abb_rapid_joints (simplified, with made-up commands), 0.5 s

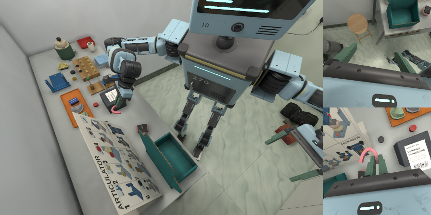R joints 96 66 -61 132 -117 104 88, 455 -342 162, 41 -24 -88, -51 -86 0, 9. L joints 111 85 -55 125 -71 85 0, 404 335 284, 37 -35 -86, -70 -71 0, 110. Torso joints 425. Base. Camera 753 93 781, -51 -31 -80, -53 85 1
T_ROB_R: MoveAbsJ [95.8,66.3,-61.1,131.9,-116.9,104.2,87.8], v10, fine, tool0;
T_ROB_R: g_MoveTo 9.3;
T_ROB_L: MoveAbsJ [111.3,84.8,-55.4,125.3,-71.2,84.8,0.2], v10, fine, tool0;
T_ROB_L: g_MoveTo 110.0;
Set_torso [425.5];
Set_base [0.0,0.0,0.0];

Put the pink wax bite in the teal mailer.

T_ROB_R: MoveAbsJ [108.2,48.9,-78.4,135.2,-116.0,105.9,104.4], v300, fine, tool0;
T_ROB_R: g_MoveTo 6.9;
T_ROB_L: MoveAbsJ [111.2,84.8,-55.4,125.3,-71.2,84.7,0.1], v10, fine, tool0;
Set_base [0.0,0.1,0.0];
